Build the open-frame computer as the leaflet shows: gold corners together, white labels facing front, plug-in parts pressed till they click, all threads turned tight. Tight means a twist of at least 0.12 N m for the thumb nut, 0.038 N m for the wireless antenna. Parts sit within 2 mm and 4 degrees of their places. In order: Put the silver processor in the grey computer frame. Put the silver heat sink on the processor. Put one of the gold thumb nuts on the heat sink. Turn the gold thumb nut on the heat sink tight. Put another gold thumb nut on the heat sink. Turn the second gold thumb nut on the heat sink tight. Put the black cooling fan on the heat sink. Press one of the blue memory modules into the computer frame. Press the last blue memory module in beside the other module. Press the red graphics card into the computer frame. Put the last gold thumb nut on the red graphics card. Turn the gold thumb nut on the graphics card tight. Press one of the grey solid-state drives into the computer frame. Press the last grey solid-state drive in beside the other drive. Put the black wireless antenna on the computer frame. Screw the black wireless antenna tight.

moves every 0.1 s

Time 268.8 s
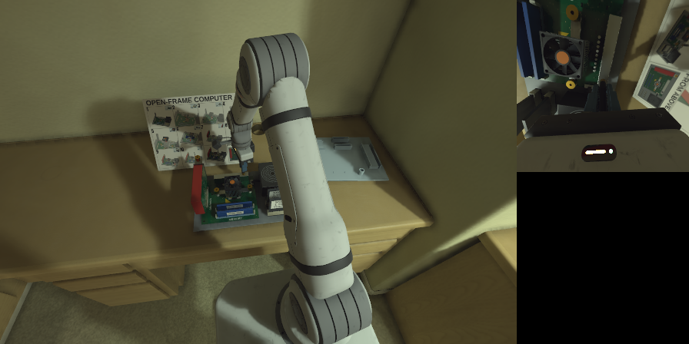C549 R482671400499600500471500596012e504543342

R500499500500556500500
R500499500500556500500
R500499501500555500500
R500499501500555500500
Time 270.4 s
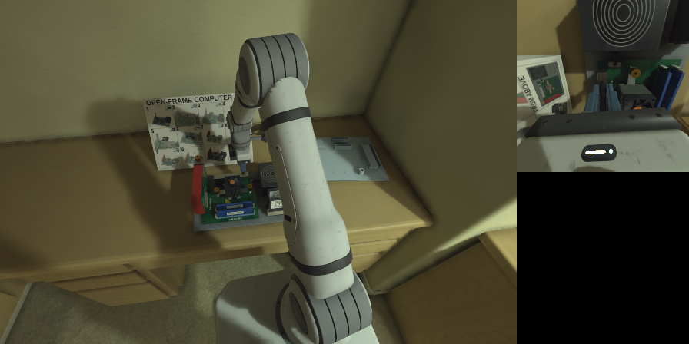C549 R482671400499600500510500400012e504543342

R502499501500555499500
R502499500500555499500
R502499500500556499500
R501499500500552499500
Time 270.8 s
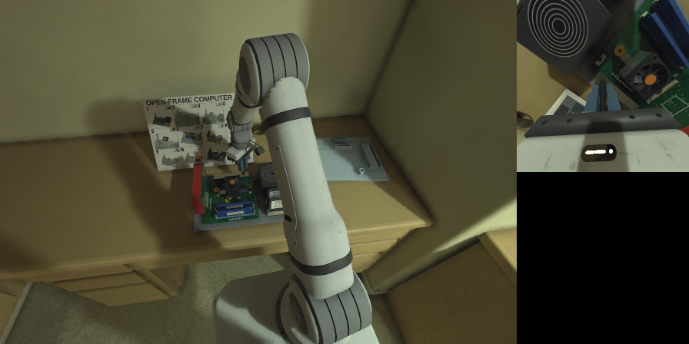C549 R482671400499600500433499426012e504543342

R501499500500532499500
R501499500500511500500
hold
hold
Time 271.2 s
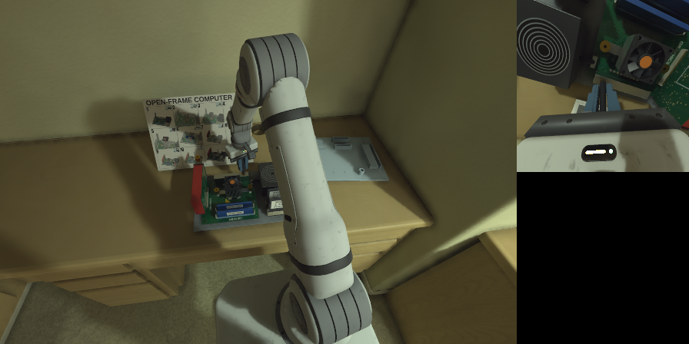C549 R482671400499600500414499448012e504543342

R501499500500500500510
R501499500500500500507
hold
hold
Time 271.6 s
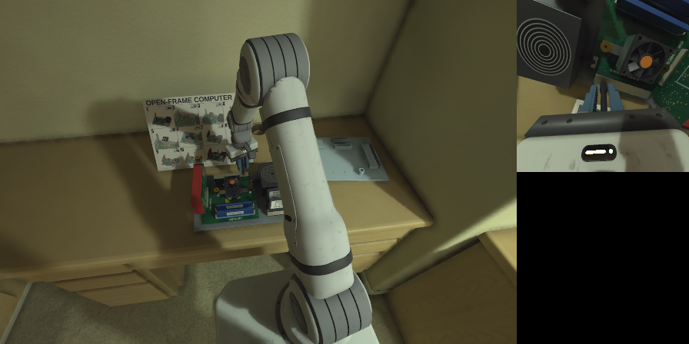C549 R482671400499600500414499449019e504543342

R500500499500496500500
R500500499500477500500
R500499500500456500500
R500499500500446500500
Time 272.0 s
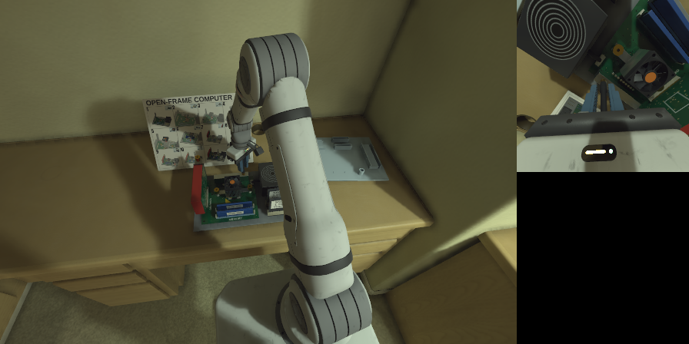C549 R482671400499600500445499417019e504543342

R500500500500445500500
R500500500501445500500
R500500500500445500500
R500500499500445500500
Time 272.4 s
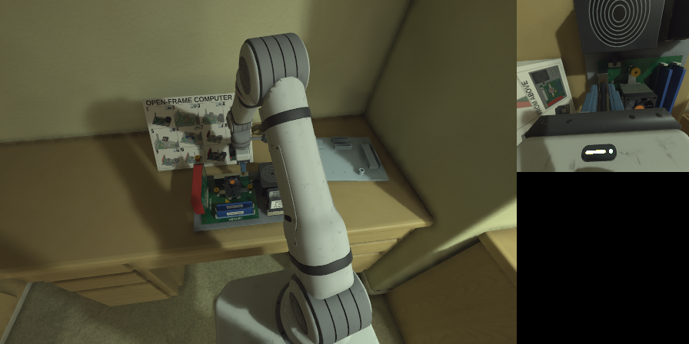C549 R482671400500600500524500403019e504543342

R500500500500445500500
R500499500500444500500
R500499500500444500500
R500500500500445500500
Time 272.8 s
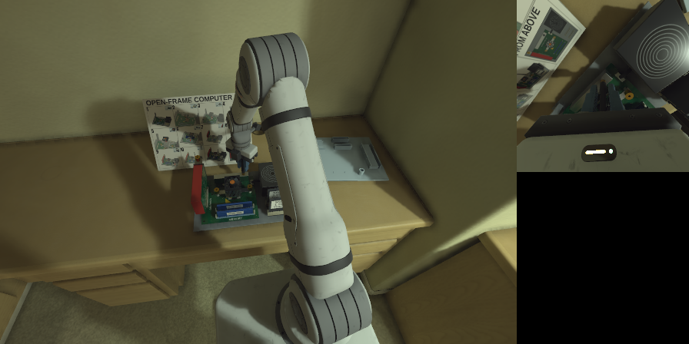C549 R482671400499600501588501453019e504543342

R500500500500445500500
R500500500500445500500
R500500499500445500500
R500500499500445500500
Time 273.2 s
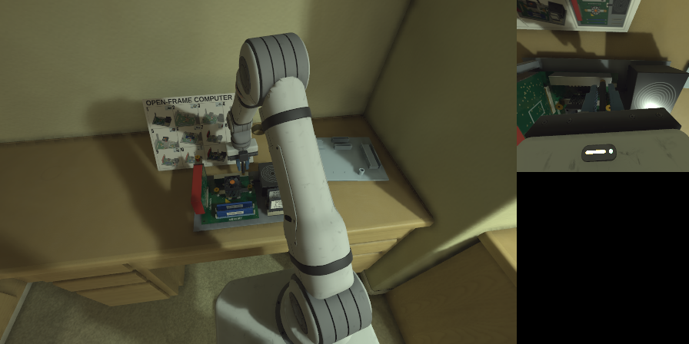C549 R482671400499600501594501533019e504543342

R500499500500445500500
R500499500500445500500
R501500500500445500500
R500500500500444500500
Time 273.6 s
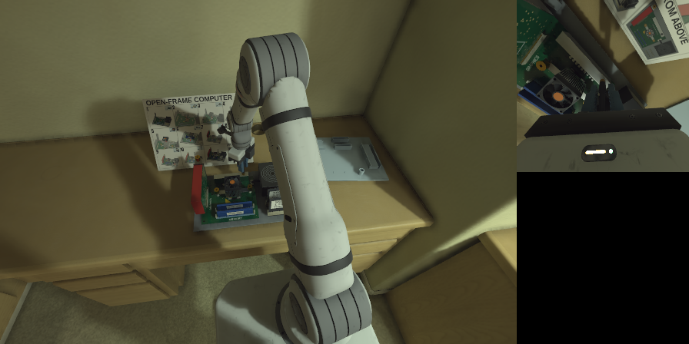C549 R482671400499600500539500592019e504543342

R500500500500448500500
R500500500500468500500
R500500500500489500500
hold
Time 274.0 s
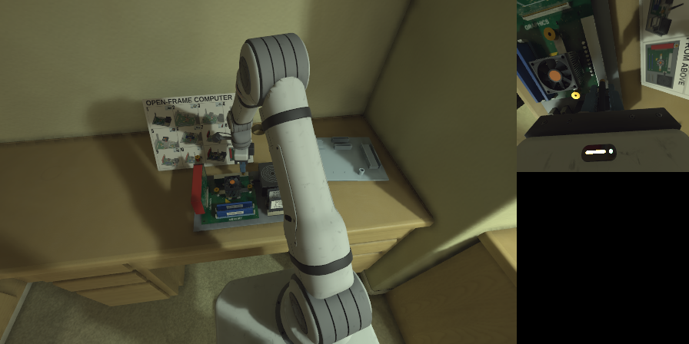C549 R482671400499600500501500600019e504543342

R500500500500500500490
hold
hold
hold
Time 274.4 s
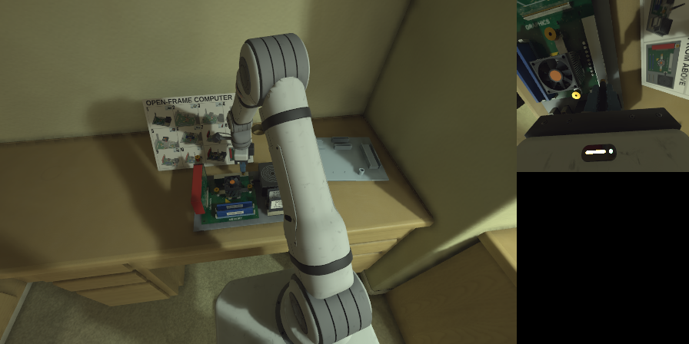C549 R482671400499600500501500600013e504543342

R500499501501504500500
R500499501501523500500
R500499501500544500500
R500499501500554500500
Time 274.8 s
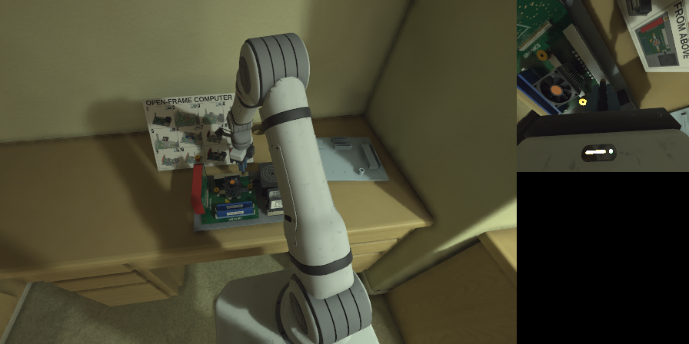C549 R482671400499600500543500590012e504543342

R500499501500556500500
R500499501500556500500
R500499501500556500500
R500499501500556500500
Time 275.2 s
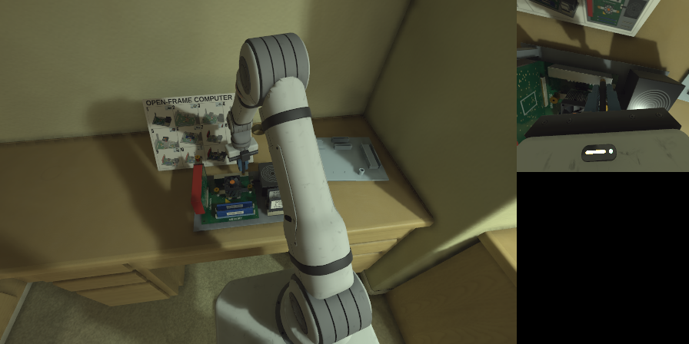C549 R482671400499600500596501529012e504543342

R500499501500556500500
R501499501500556500500
R501499501500556500500
R501499501500556500500
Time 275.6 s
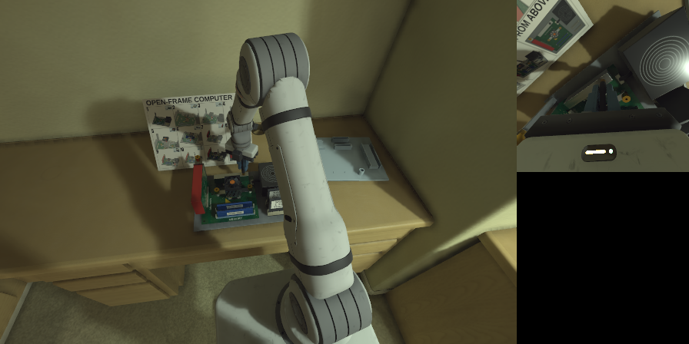C549 R482671400499600500586501449012e504543342

R501499501500556500500
R501499501500556500500
R501499501500556500500
R501499501500556500500
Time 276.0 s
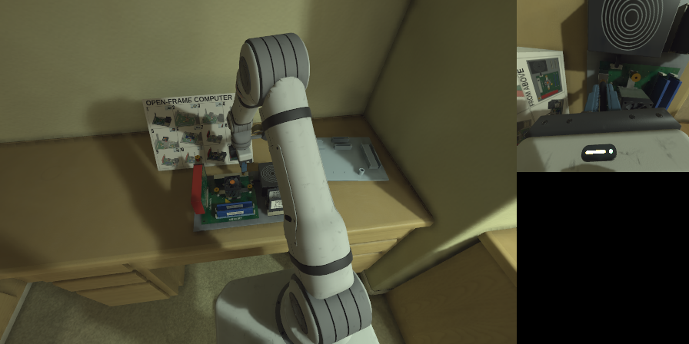C549 R482671400499600500520500402013e504543342

R500499500500556500500
R499499500500556500500
R499499501500555500500
R500499501500555500500
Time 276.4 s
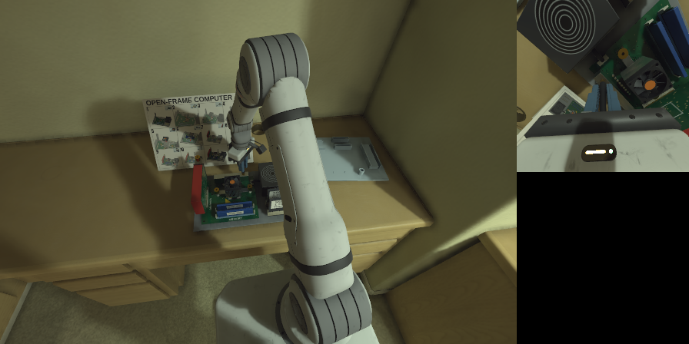C549 R482671400499600500441499419013e504543342

R500499501500552500500
R500499501500533500500
R500499501500512499500
hold
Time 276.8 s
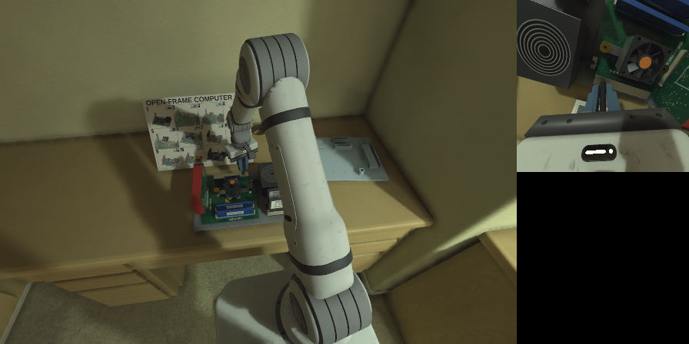C549 R482671400500600500414499448013e504543342

R501500501501500500500
hold
hold
R500500501500500500510
hold
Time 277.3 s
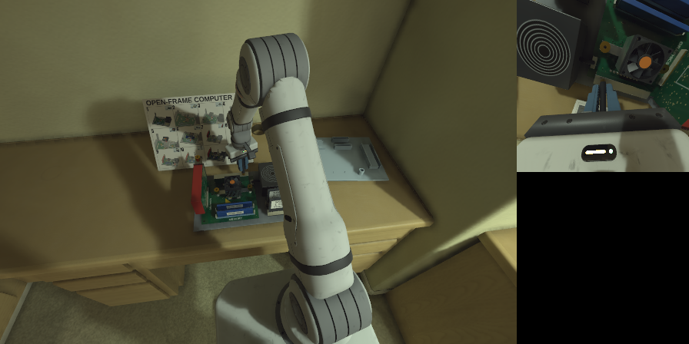C549 R482671400499600500414499449012e504543342

hold
hold
hold
hold
R501489499
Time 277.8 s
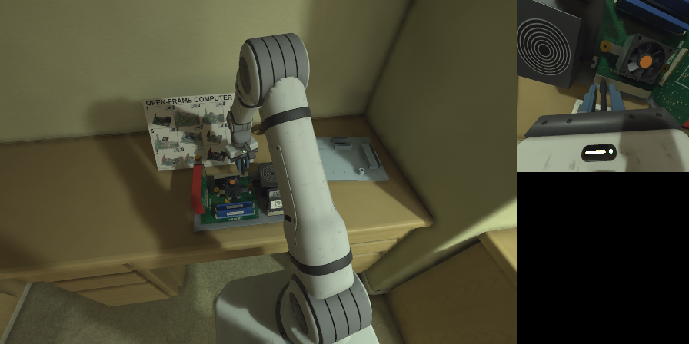C549 R482671400499600500414499449022e504543342

R501477499
R500466500
R500461500500500500540
R500458498500500500540
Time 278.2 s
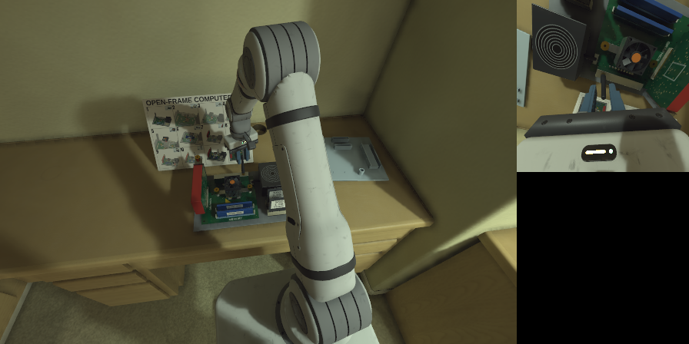C549 R482658400499600500414499449022e506536336

R501459493500500500540
R502467481500500500540
R504476470499500500540
R505481467500500500536
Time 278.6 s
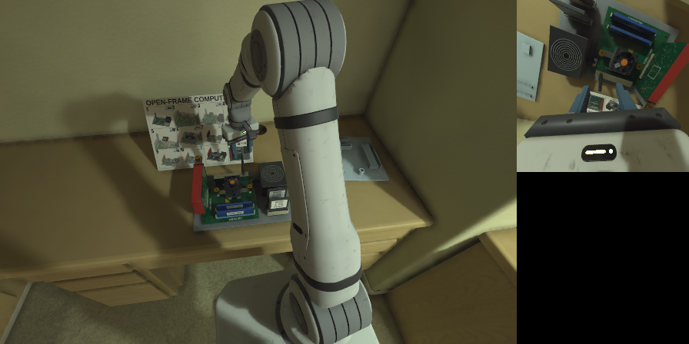C549 R483643392499600500414499449053e510527324

R504485471
R503490480
R501494488
hold
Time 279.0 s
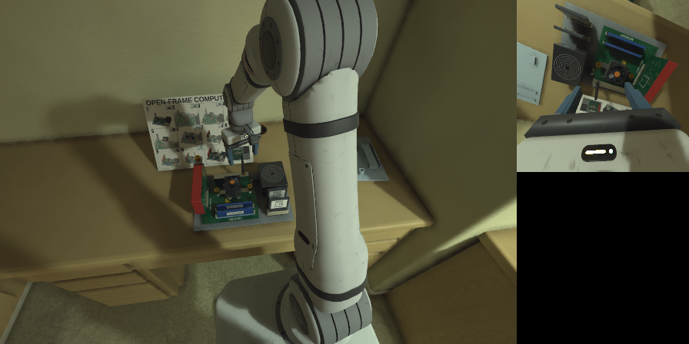C549 R484639383499600501414499449080e512522315

R500499498
hold
hold
hold
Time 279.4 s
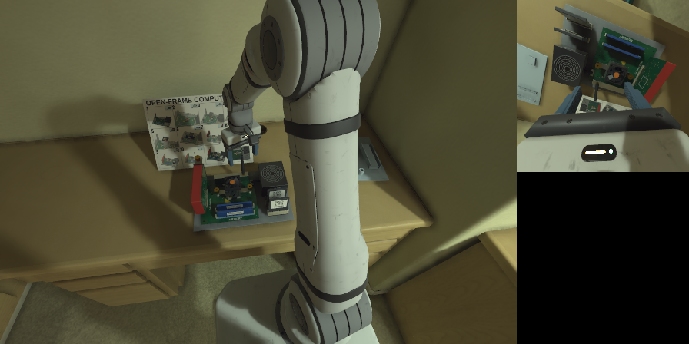C549 R484638383499600501414499449080e512522315

hold
hold
hold
hold
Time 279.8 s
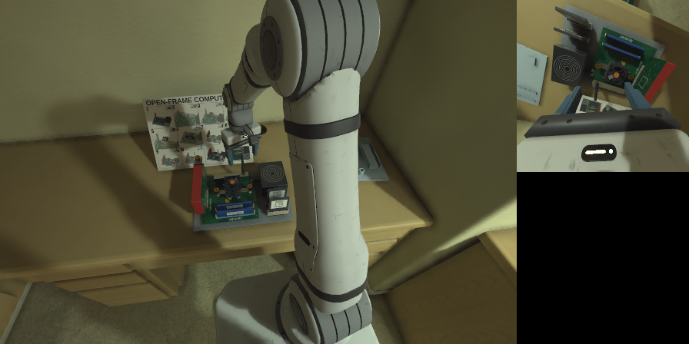C549 R484638383499600501414499449080e512522315

done
